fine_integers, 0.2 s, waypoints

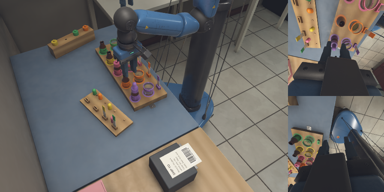R 261 -180 176, 0 0 -100, -84 -54 0, 46. L 388 255 159, -1 0 -100, -95 -30 1, 28. Base. Camera 555 880 792, -22 -60 -77, -94 34 0
26107,-17959,17585,-27576,15038,-10,4565,38815,25515,15878,25240,-18590,-37,2783,0,0,0

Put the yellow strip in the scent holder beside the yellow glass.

26071,-17965,17592,-27577,15039,-8,4565,43407,28201,15153,25727,-18097,57,2783,3,-11,-1
